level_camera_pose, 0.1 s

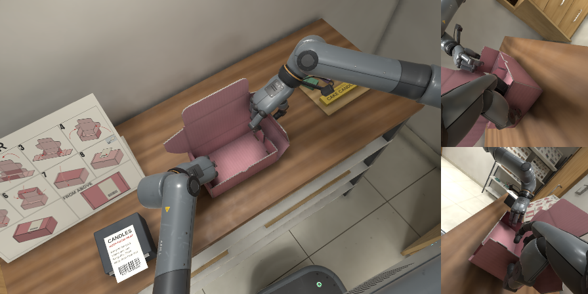R 68 746 474, -9 99 -5, -88 -10 -47, 28, tips 17 16 108, 27 77 109, 6 44 75, -13 40 67. L -113 822 356, -15 91 39, -88 5 -47, 3, tips 17 -36 122, 24 -56 123, 6 -56 123, -14 -43 57. Base. Camera 858, -7 88 48, 100 7 0
R517686368491599495412490453028t500500500i500500500m500500500r500500500 L472705339485591539412505453003t500500500i500500500m500500500r500500500 B500500500

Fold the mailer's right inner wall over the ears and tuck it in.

R513686366491599495412490453028 L472707339485591538412505453000t504476490i499511495m500510495
